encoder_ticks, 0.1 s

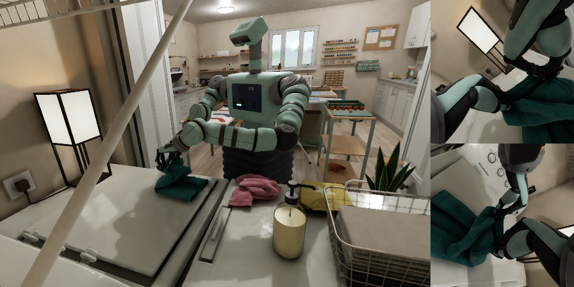R joints 49 8 -41 101 49 -139 97, 492 -24 127, 12 -24 -96, 99 1 13, 0, tips 11 30 105, 17 41 105, 2 43 107. L joints 59 35 -48 84 81 -54 16, 570 20 124, 12 -24 -96, -63 73 -27, 0, tips 12 -33 106, 19 -44 106, 5 -45 106. Torso joints 342. Base. Camera 887 689 470, -61 -71 -35, -75 66 -6
2608,2143,1579,3199,2605,467,3152,0,11,30,105,17,41,105,2,43,107,2717,2444,1499,3008,2968,1430,2227,0,12,-33,106,19,-44,106,5,-45,106,342,0,0,2048

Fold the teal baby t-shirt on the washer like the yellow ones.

2609,2127,1577,3197,2602,449,3160,0,16,57,94,16,26,98,4,32,101,2707,2460,1504,3029,2970,1431,2229,0,15,-59,94,16,-25,97,4,-36,102,342,1,-1,2048
